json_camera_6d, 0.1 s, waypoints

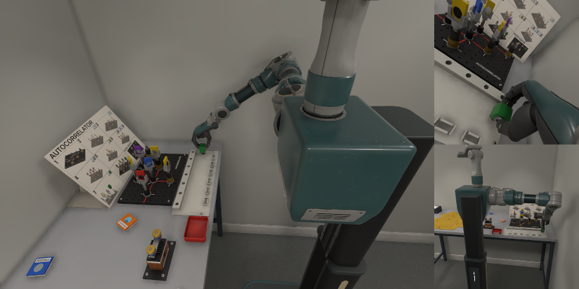R -74 5 1115, 5 82 57, -99 -4 14, 28, tips 15 24 124, 23 67 125, 7 67 125, -10 40 63, -21 39 57. Base. Camera 698, -5 -82 -57
{"arm": {"position": [-0.074, 0.005, 1.115], "rotation": [-0.139, 0.573, -0.807, -0.989, -0.040, 0.142], "gripper": 0.028, "thumb": [0.015, 0.024, 0.124], "index": [0.023, 0.067, 0.125], "middle": [0.007, 0.067, 0.125], "ring": [-0.010, 0.040, 0.063], "little": [-0.021, 0.039, 0.057]}, "base": [0.000, 0.000, 0.000]}

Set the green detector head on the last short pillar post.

{"arm": {"position": [-0.135, -0.032, 1.082], "rotation": [-0.500, 0.516, -0.696, -0.865, -0.249, 0.436], "gripper": 0.013, "thumb": [0.016, 0.035, 0.121], "index": [0.023, 0.062, 0.124], "middle": [0.007, 0.063, 0.124], "ring": [-0.010, 0.041, 0.058], "little": [-0.021, 0.040, 0.053]}, "base": [0.000, 0.000, 0.000]}
